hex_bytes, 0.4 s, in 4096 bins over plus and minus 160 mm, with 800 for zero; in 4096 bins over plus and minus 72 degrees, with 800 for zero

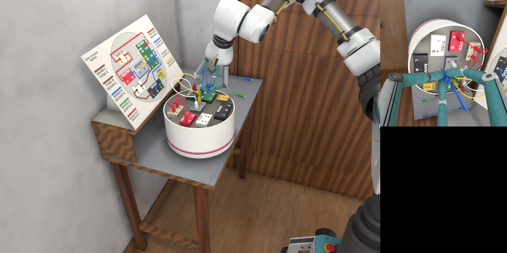R 31 526 881, -19 93 33, -62 -37 69, 5, tips 0 -6 197, 10 5 198, -9 2 198. Base. Camera 1553, -4 61 79, 100 7 0

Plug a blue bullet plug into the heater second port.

9BB853B1C7AC7D882EFFF8007EF8028008008007F480A800800800800
